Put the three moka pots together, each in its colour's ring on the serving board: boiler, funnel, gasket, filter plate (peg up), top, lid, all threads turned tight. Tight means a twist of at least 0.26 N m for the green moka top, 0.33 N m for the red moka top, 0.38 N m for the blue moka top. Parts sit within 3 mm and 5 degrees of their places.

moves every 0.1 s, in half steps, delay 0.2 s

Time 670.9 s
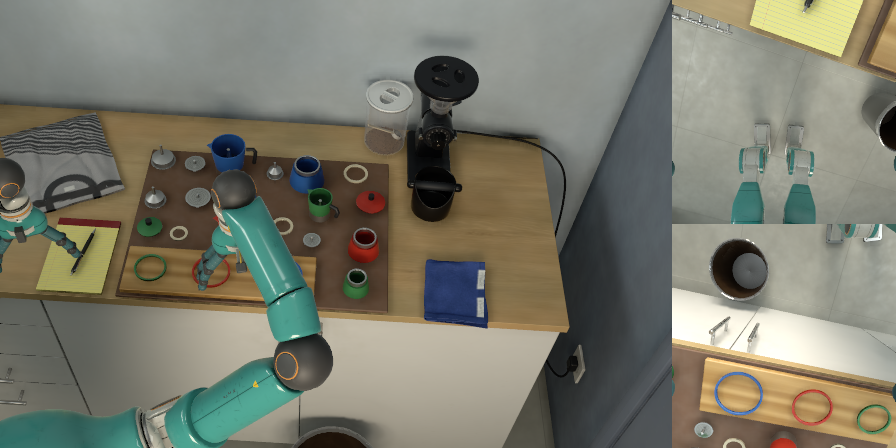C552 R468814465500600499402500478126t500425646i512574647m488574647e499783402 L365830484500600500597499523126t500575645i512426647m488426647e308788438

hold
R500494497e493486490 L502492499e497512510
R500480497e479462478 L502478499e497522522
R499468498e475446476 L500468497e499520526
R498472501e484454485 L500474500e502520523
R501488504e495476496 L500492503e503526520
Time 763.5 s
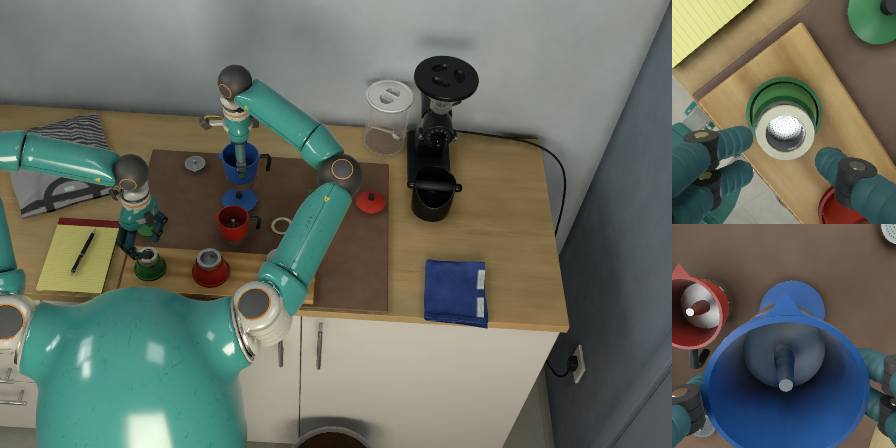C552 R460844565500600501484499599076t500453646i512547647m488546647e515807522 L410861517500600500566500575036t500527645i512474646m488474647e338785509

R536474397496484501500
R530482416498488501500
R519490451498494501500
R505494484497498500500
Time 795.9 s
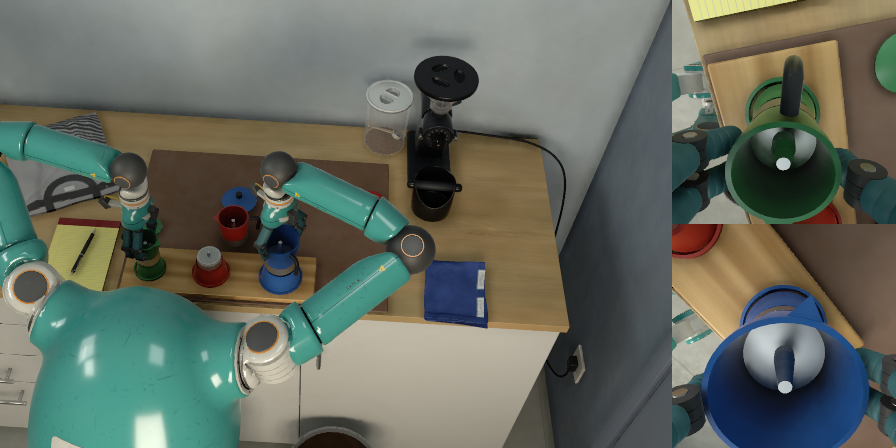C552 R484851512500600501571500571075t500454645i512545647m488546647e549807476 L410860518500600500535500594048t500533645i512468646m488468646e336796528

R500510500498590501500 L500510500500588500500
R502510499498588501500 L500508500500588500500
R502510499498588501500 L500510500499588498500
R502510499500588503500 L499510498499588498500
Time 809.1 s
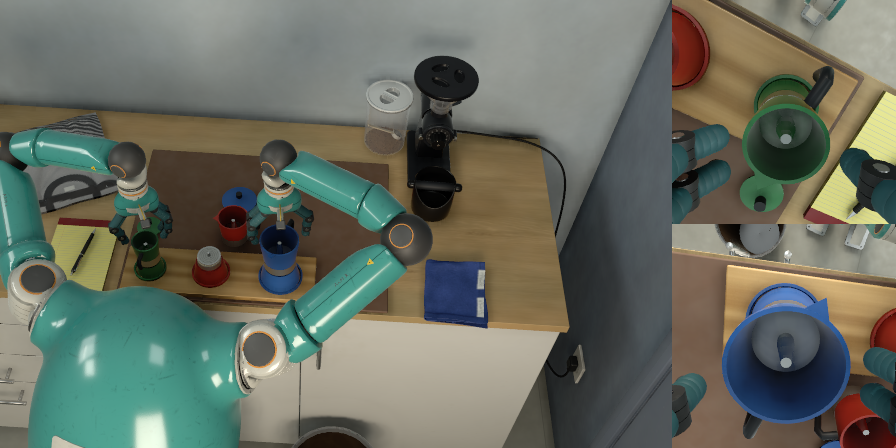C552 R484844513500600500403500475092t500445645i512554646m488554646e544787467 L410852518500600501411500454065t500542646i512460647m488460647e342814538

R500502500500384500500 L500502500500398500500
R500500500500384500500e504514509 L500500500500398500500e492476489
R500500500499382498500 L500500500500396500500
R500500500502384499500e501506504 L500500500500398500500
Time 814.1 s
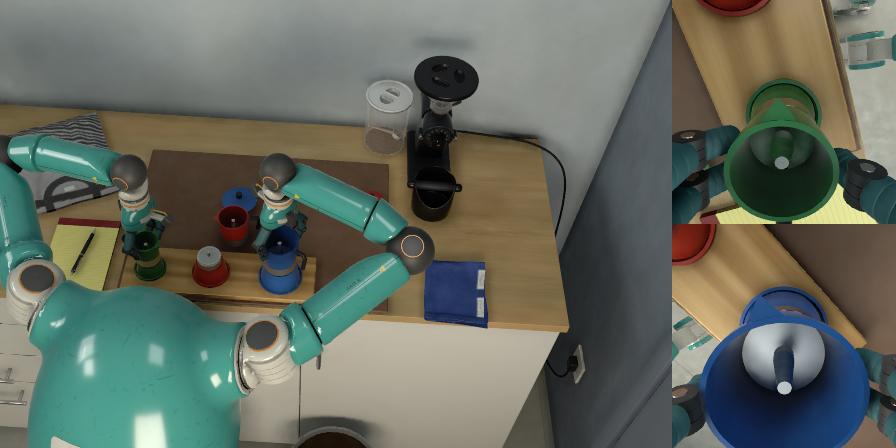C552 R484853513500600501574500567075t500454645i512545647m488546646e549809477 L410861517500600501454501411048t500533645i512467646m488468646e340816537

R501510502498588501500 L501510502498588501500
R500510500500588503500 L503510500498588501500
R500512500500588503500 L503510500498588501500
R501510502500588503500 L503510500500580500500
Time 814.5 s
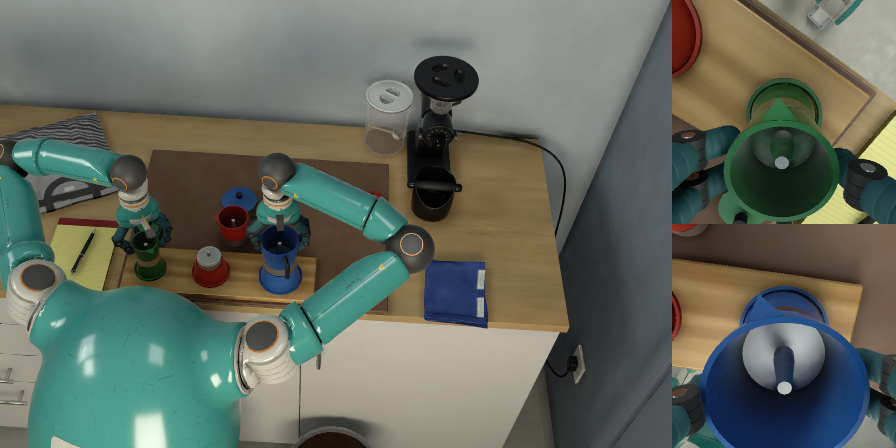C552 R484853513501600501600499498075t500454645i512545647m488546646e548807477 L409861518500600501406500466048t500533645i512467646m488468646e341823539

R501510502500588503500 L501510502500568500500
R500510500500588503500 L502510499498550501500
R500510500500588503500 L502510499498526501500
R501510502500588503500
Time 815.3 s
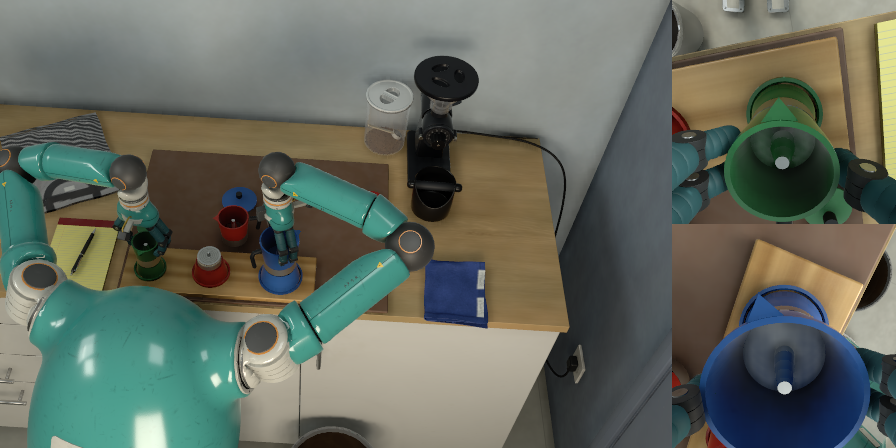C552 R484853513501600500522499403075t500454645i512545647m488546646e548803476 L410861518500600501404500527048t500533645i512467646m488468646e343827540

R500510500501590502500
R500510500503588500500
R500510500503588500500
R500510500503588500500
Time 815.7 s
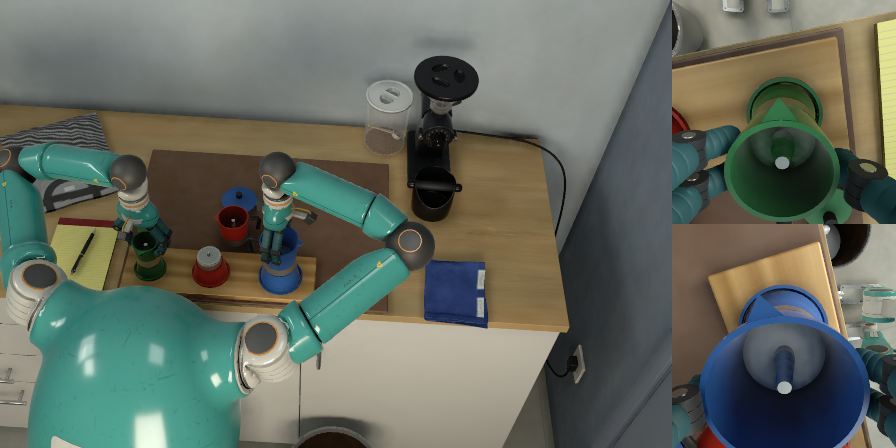C552 R484853513500600499457499410075t500454645i512545647m488546646e548802475 L410861518500600501404500527048t500533645i512467646m488468646e343827540

R500510500500588500500
R500510500500588500500
R500510500502588499500
R500510500502588499500
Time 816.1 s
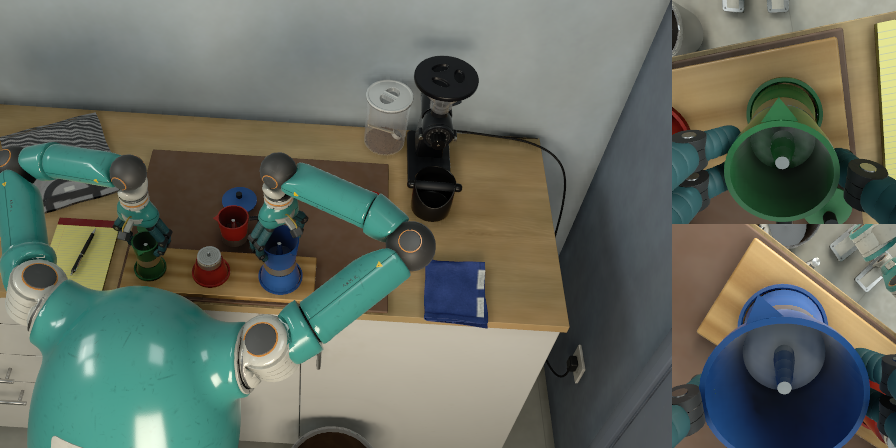C552 R484853513500600499415499448075t500453645i512545647m488546646e548801474 L410861518500600501404500527048t500533645i512467646m488468646e343827540

R500510500500586500500
R500512500499580498500
R501510502499558498500
R501510502500528500500
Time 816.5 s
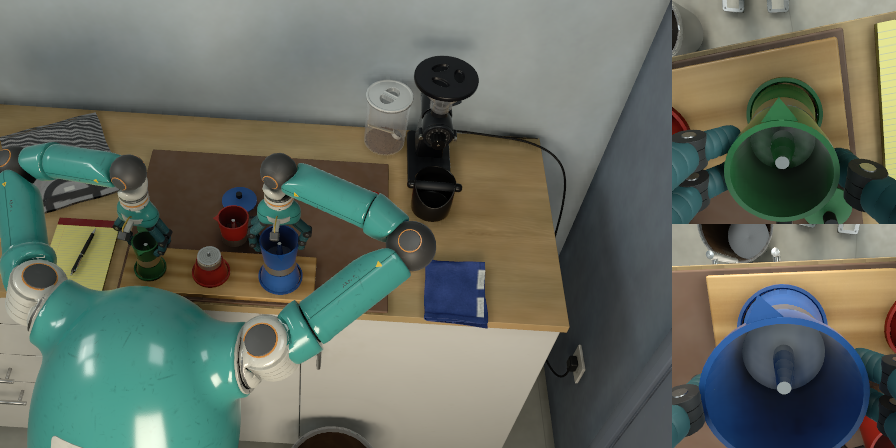C552 R484853513499600500402499518075t500453645i512545647m488545646e548799473 L410861518500600501404500527048t500533645i512467646m488468646e343827540

hold
hold
hold
Rt500517499i500486499m500486499e490478493 Lt500484496i500513498m500513498
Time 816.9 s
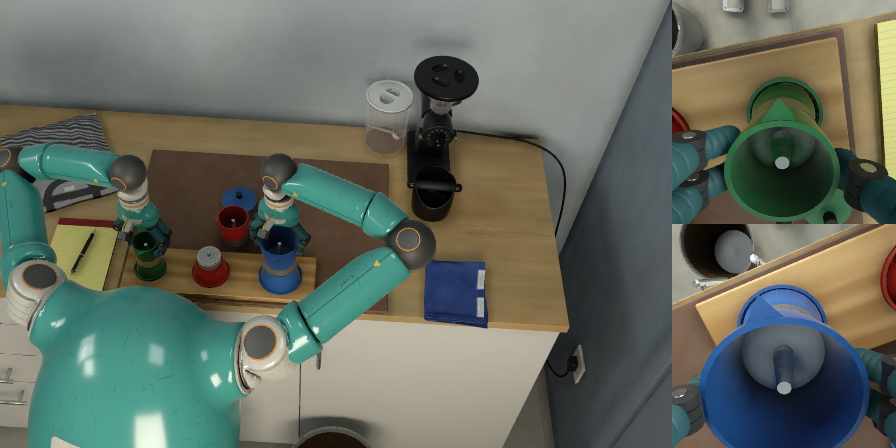C552 R484853513499600501407499537075t500453645i512545647m488545646e547797471 L410861518500600501404500527048t500533645i512467646m488468646e343827540

R498508501t500499500i500500501m500500501 L503508500t500501500i500501500m500501500
R500504500t500499500i500501500m500501500 L500504500t500501500i500499500m500499500
R501496502t500498500i500503500m500503500 L501496502t500502500i500497500m500497500
R500476500t500498500i500504500m500504500 L500478500t500502500i500496500m500496500
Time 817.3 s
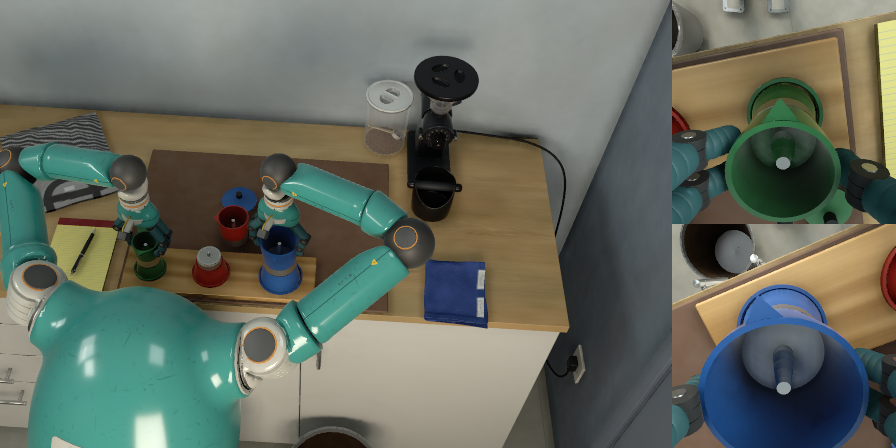C552 R484853513500600501407499537078t500451645i512546647m488546647e546794470 L410861518500600501404500528051t500535645i512467646m488467646e343828540

R499458498500492500500t500494500i500506500m500506500 L500460500500492500500t500504500i500494500m500494500
R499458498500454500500i500506500m500506500 L500460500500454500500t500505500i500494500e495456494
R500470500499414498500i500504500m500503500 L500470500500412500500i500497500e483432483
R501486502499398498500t500499501i500501500 L500486500500394500500t500502501m500498501e484444482
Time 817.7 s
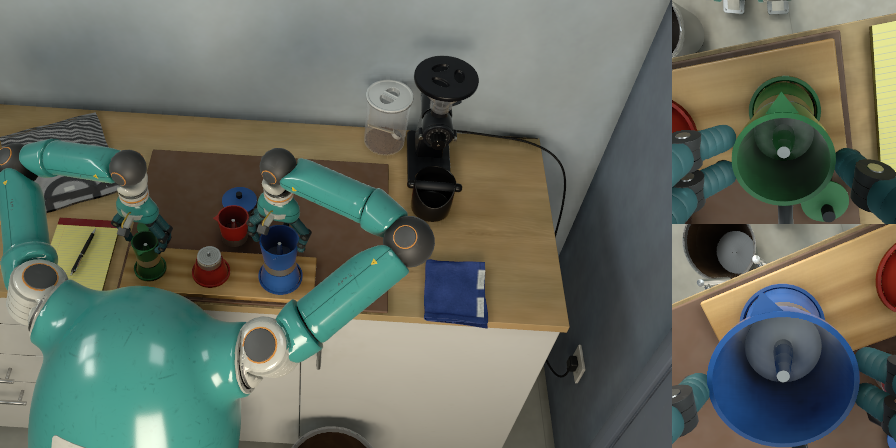C552 R484848513500600500406500534085t500448645i512550647m488550647e546792470 L410857518500600500403500525058t500538645i512463646m488464646e344825540

R500496500499394498500 L500496500500390500500e491466487
R500502500500392500500t500501500 L500502500498390501500
R500502500500394500500e503512508 L500500500500392500500e491476487
R500500500502394499500 L500500500500390500500
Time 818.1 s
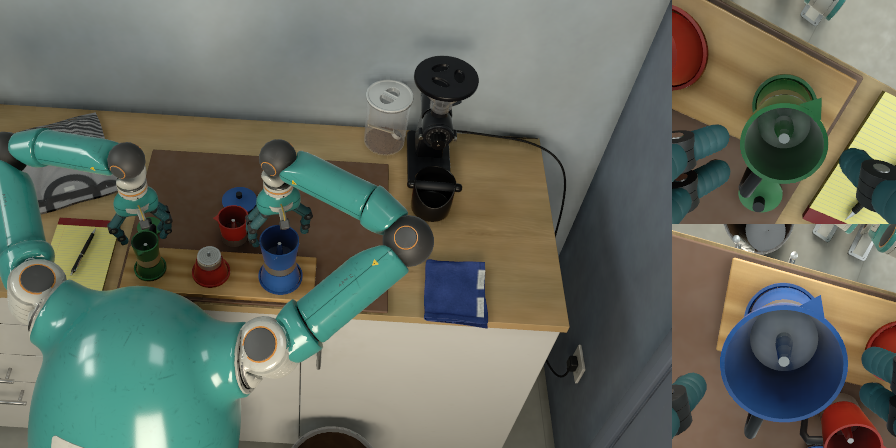C552 R484844513500600500407500464092t500445646i512553647m488553647e546793471 L410853518500600501412500453065t500542645i512460646m488460647e341813537

R500502500502394499500 L500502500500390500500
R500502500499394498500 L500502500500392500500e495478489
R500500500499392498500 L500500500501390502500
R500500500500392500500e500512507 L500500500501390502500
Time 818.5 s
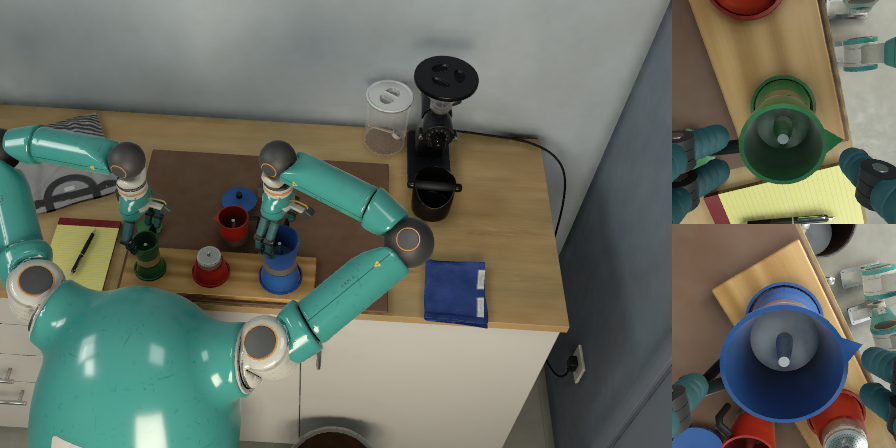C552 R484844513500600500462500407091t500446645i512553647m488553647e546797473 L410853517500600500475500403065t500542646i512460646m488460647e339809535

R500504500500392500500 L500500500500390500500
R500512500500394500500 L500500500500390500500e492474486
R500524500499394498500 L498500501501390502500
R500534500500392497500 L500500500501390502500
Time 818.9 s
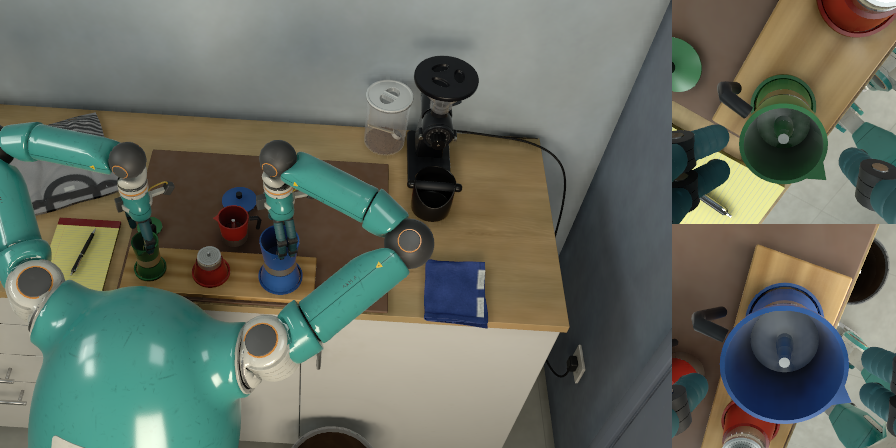C552 R484844513500600500542500409091t500446645i512553647m488553647e547800475 L410853517500600500555500417065t500542646i512460646m488460647e338804533

R500538500500400500500e505524506 L500500500500390500500
R500524500500438500500 L500500500502390499500
R500508500 L500500500501392502500
L500500500501390502500
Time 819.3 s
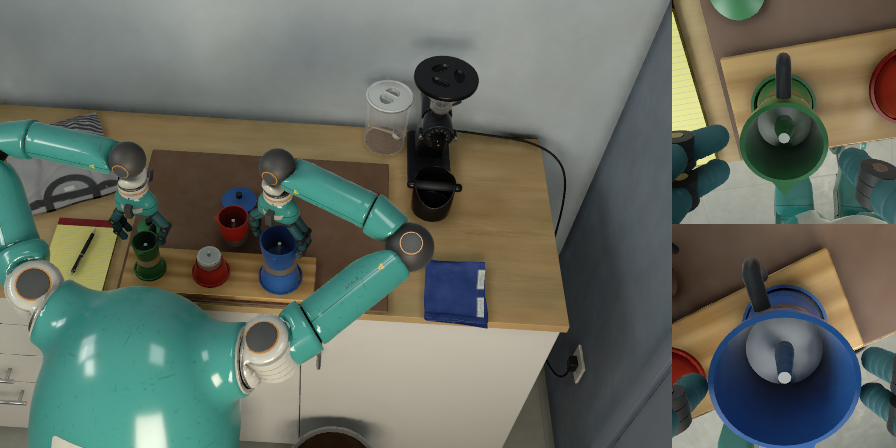C552 R484851513500600500594500466091t500446645i512553647m488553647e548806477 L410853518500600499599500485065t500542646i512460646m488460647e337799530

L500500500500390500500
R500500500500500500500 L500500500500390500500
R500500500 L500500500501390502500
L500500500501390502500e498478487
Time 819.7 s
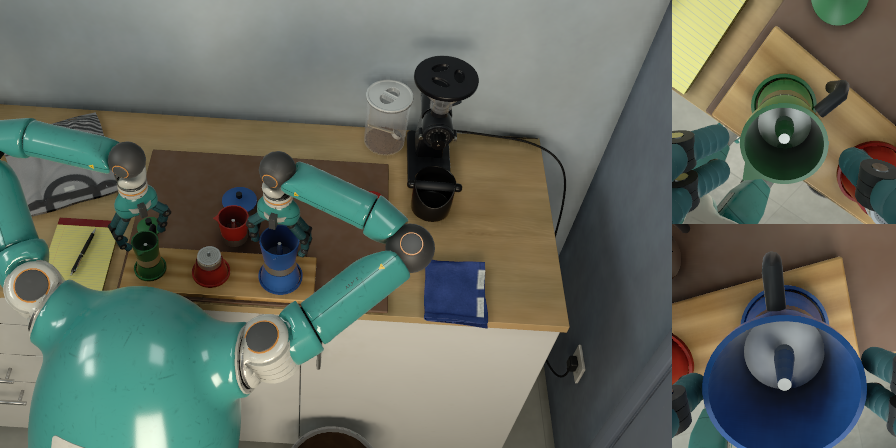C552 R484852513500600500597500475091t500446645i512553647m488553647e548806477 L410853518500600500578500563065t500542646i512460646m488460647e336796529

L500504500500390500500
L500512500502390499500
L500522500501390502500
L500532500501392502500e503490498
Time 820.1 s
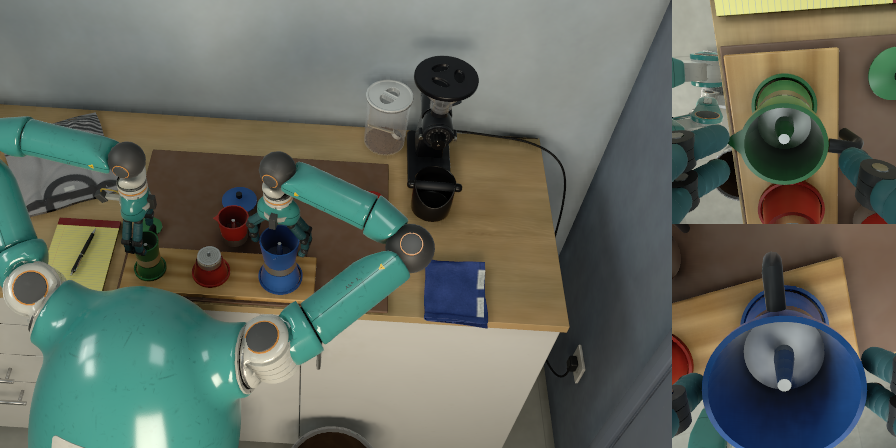C552 R484852513500600500597500475091t500446645i512553647m488553647e548807477 L410853518500600500505500600065t500542646i512460646m488460647e336793526

L500538500500398500500e503492498
L500524500500436500500
L500508500500478500500
hold
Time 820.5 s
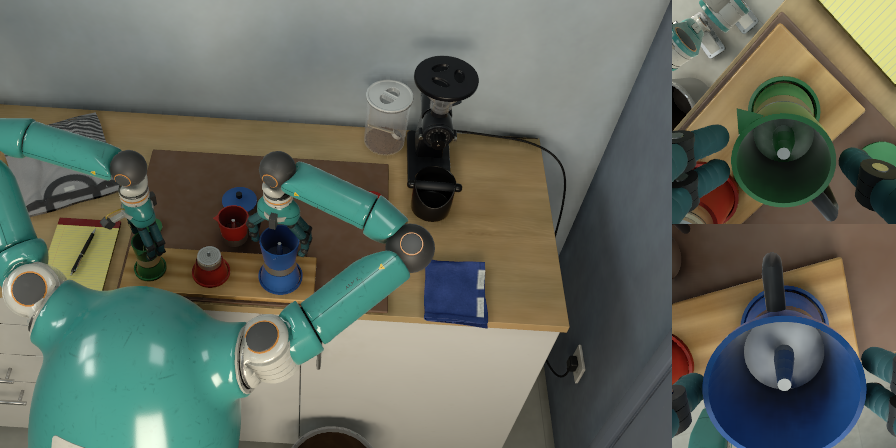C552 R484852513500600500597500475091t500446645i512553647m488553647e548806477 L410859518500600500431500573065t500542646i512460646m488460647e337791526

hold
Rt500504500i500497500m500496500 Lt500496500i500504501m500504500
R500500500500502500500t500512500i500489500m500488500 L499500498500502500500t500488500i500512501m500512500
R500500500500504500500i500489500 L499500498500504500500i500512500m500512500
R500500500500504500500t500505501i500489500m500489500 L500500500500504500500t500497499i500502499m500502499
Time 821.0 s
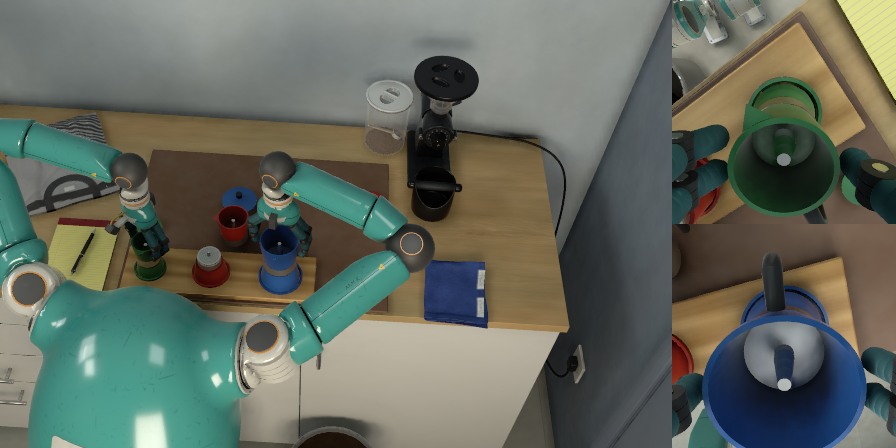C552 R484852513500600500597500475087t500448645i512552647m488552647e548806477 L410860518500600500425500566062t500540646i512462647m488461647e337791526

R502502499500504500500i500498500m500496500 L500502500500504500500t500488497i500508498m500507498
R502506499500506500500t500516499i500489499m500487499 L500504500500506500500t500476492i500517495m500517495
R500510500500512500500t500530496i500480498m500478498 L500508500500512500500t500468489i500523494m500523494
R500510500500540500500t500533494i500478497m500476497 L500510500500540500500t500470490
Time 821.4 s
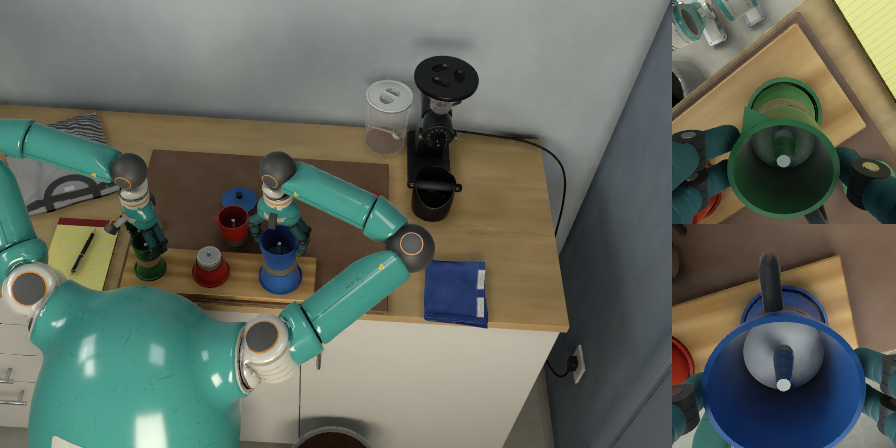C552 R484852513500600500596500472079t500450646i512546647m488546647e548806477 L410861517500600500427500568051t500535645i512467646m488467646e337791526

R500510500500570500500t500535493i500474496m500472496 L502510499500570500500t500469489i500525494m500525494
R500510500500584503500m500471496 L502510499498584501500
R502510499500588503500 L502510499498588501500i500524494m500524494
R502510499500586500500 L500510500498588501500
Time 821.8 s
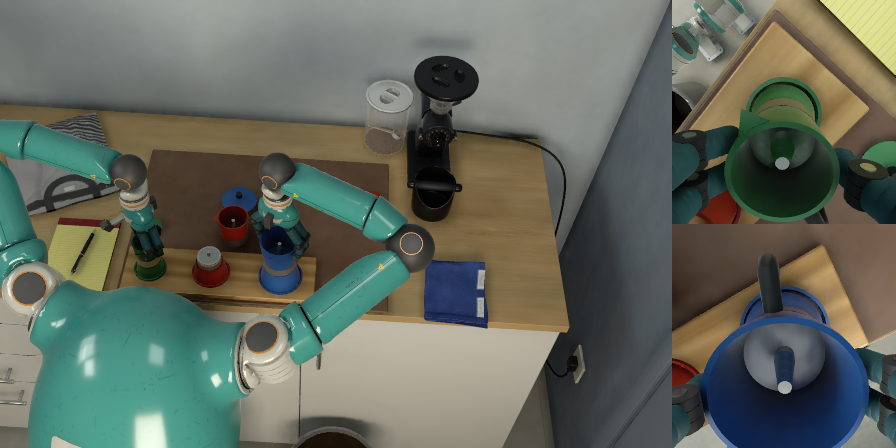C552 R484853513501600501579500439075t500453645i512545646m488546646e548805476 L410861518500600501456500590048t500533645i512468646m488468646e337794528

R500508500500576500500 L499508498499590498500
R500510500501562502500 L500508497499590498500
R500510500501558502500 L500510497498590501500
R500510500501556502500 L500510497498588501500
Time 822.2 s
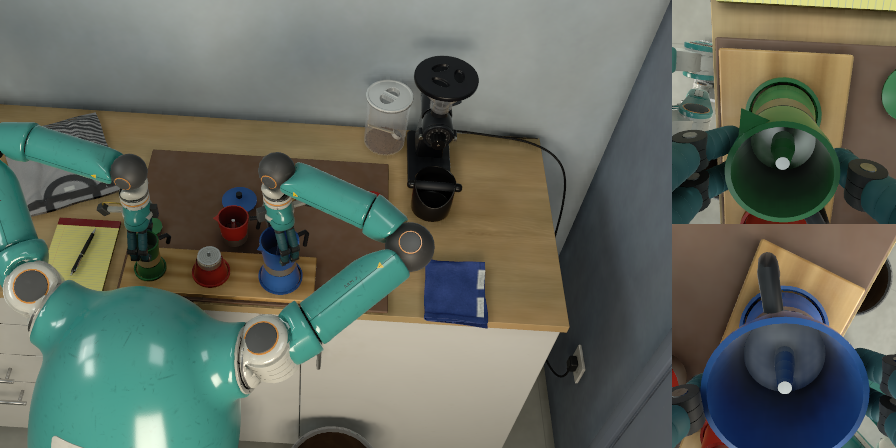C552 R484853513501600500531499405075t500453645i512545646m488546646e548804476 L410861518501600500521500598048t500533645i512468646m488468646e336798529

R500510500501554502500 L499510498500588500500
R500510500501556502500 L499510498500588500500
R500510500501556502500 L499510498498588501500
R500510500502556499500 L499510498498588501500
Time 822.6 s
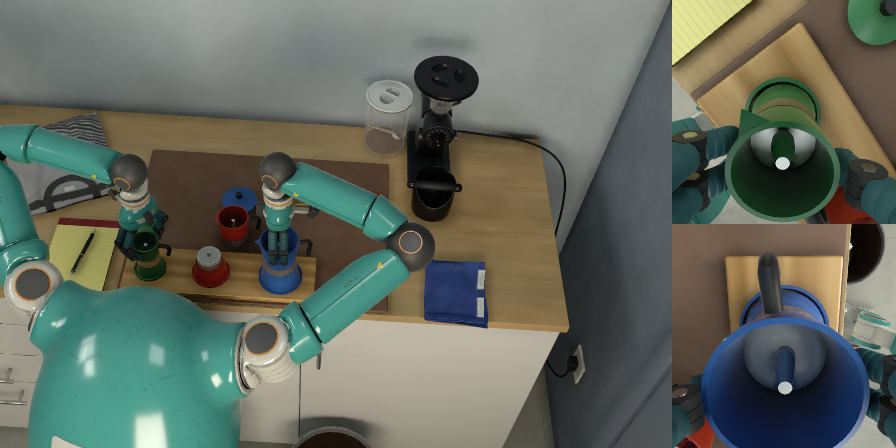C552 R484853513500600500490500400075t500453645i512545646m488546646e548803475 L410861518501600501577499564048t500533645i512468646m488468646e337802531

R500510500502556499500 L499510498498590501500
R500510500500554500500 L499510498498586501500
R500510500500542500500 L499510498498564501500
R501500502500496500500 L501500502500494500500
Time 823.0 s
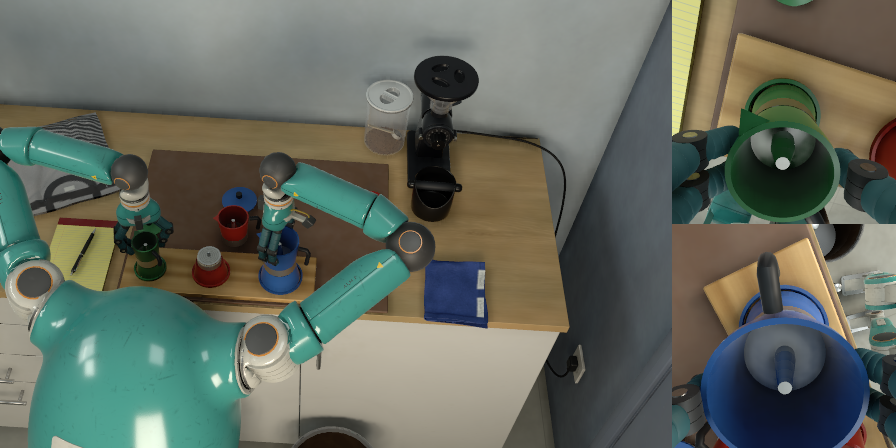C552 R484853513500600500451500413075t500453645i512545646m488546646e548802475 L410861518500600500600500503048t500533645i512468646m488468646e337806533

hold
R498502501
hold
hold
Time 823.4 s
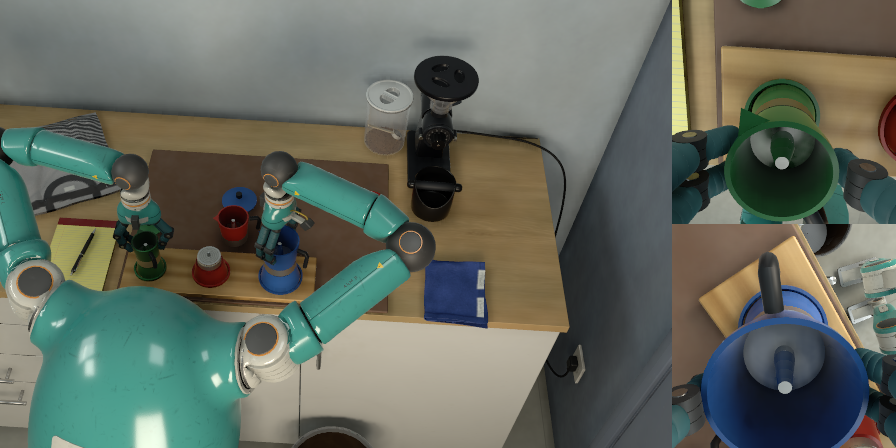C552 R484853513500600499449499414075t500453645i512545646m488546646e548803475 L410861518500600500600500498048t500533645i512468646m488467646e338806533

hold
R500506500
R500512500500504500500
R500514500500506500500 L500502500
R500516500500508500500
R500516500500510500500
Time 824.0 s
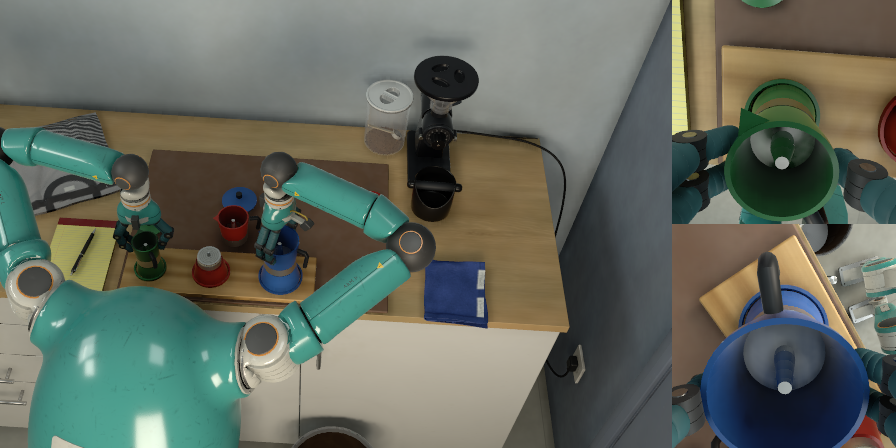C552 R484853513500600499447499415075t500453645i512545646m488546646e548803475 L410861518500600500600500498048t500533645i512468646m488468646e338806533

R500516500499510498500
R500518500499510498500
R500518500500512500500
R500516500
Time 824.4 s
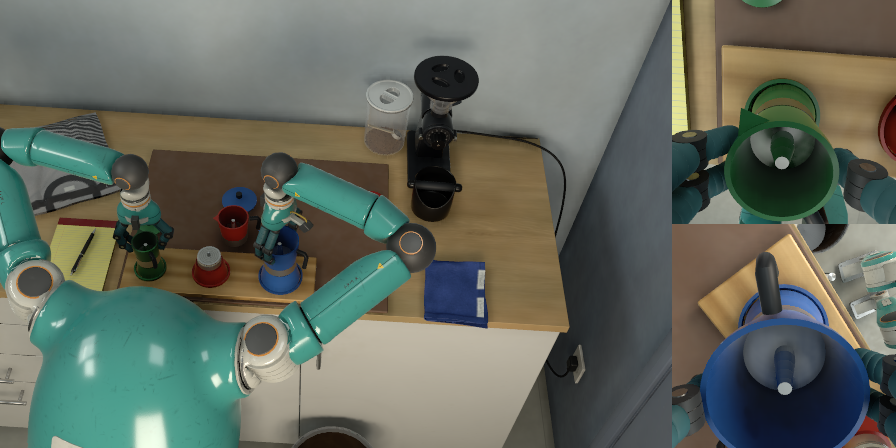C552 R484853513500600499443499418075t500454645i512545646m488546646e548803475 L410861518500600500600500498048t500533645i512468646m488468646e338806533

hold
hold
hold
R500518500499506498500
R500518500499510498500
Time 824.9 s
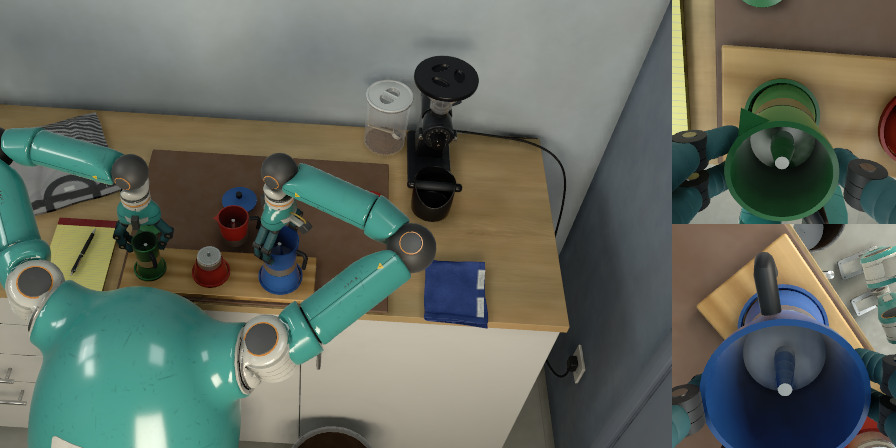C552 R484854513499600500441499419074t500454645i512545646m488546646e548803474 L410861518500600500600500498048t500533645i512468646m488468646e338806533

R500518500500510500500
R500518500500510500500
R501518502499512498500
R500518503499512498500
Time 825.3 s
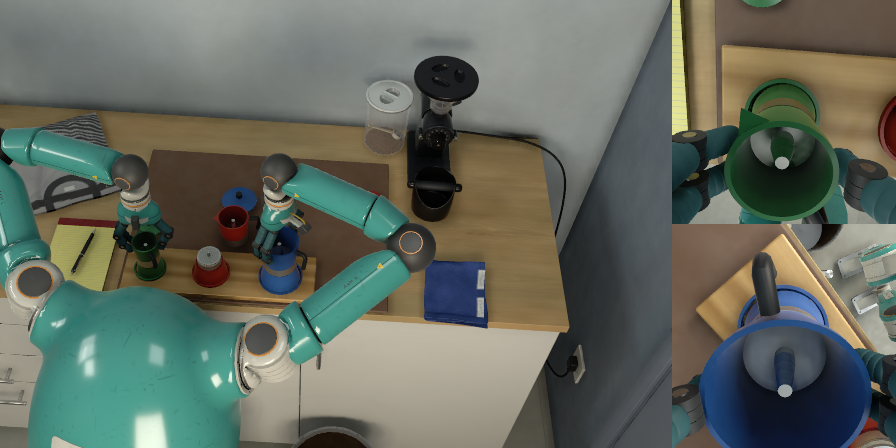C552 R484854513499600500438499422074t500454645i512545646m488546646e548803474 L410861518500600500600500498048t500533645i512468646m488468646e338806533

R498518501500512500500
R500518500500512500500
hold
hold
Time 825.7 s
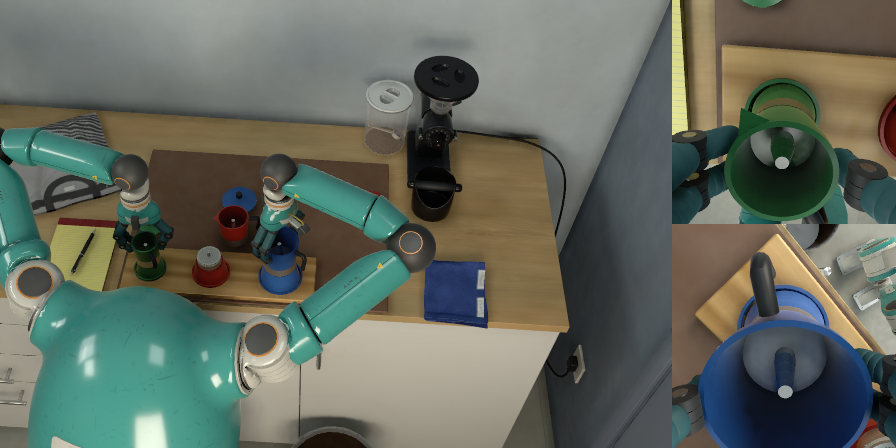C552 R484854513499600500434499425074t500454645i512545646m488546646e548803474 L410861518500600500600500498048t500533645i512468646m488468646e338806533

R501510502499502498500
R501502502
R501498502500500500500
R501494502500498500500
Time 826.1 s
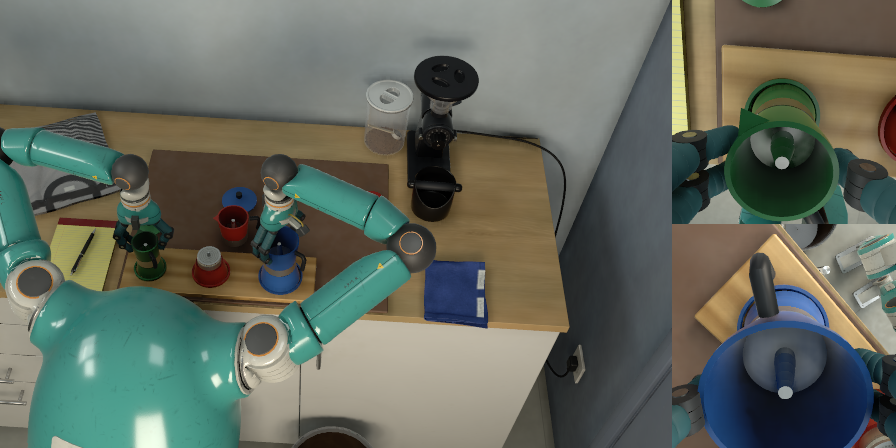C552 R484854513500600499433499426074t500454645i512545646m488546646e548803475 L410861518500600500600500498048t500533645i512468646m488468646e338806533

R501494502
hold
hold
hold
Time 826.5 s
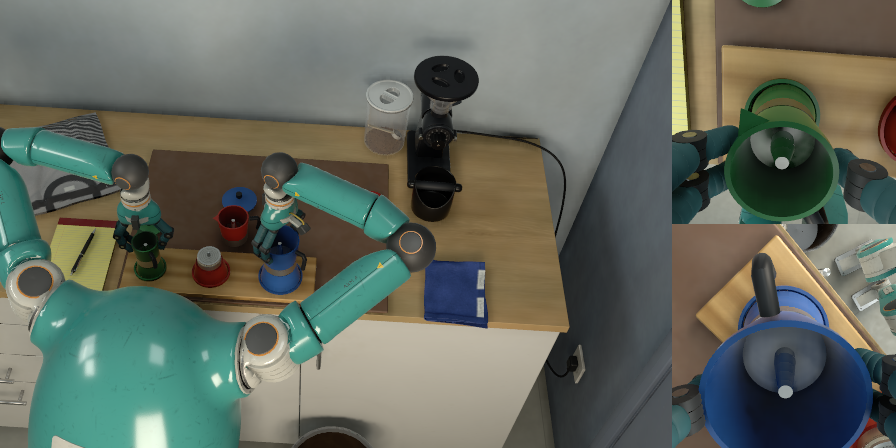C552 R484854513500600499434499425074t500454645i512545646m488546647e548803475 L410861518500600500600500498048t500533645i512468646m488468646e338806533

hold
hold
R500496500
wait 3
R498498501500502500500
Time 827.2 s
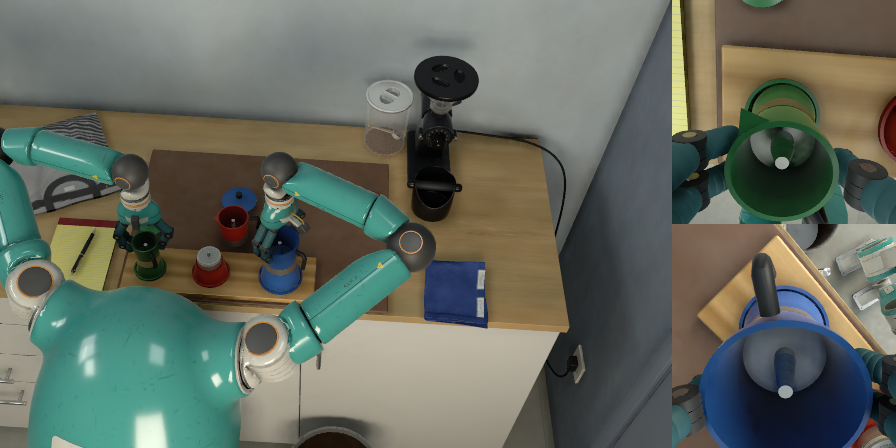C552 R484853513500600499434499425074t500454645i512545646m488546647e548803474 L410861518500600500600500498048t500533645i512468646m488468646e338806533

R498500501500504500500
R500504500
R500506500
hold
hold
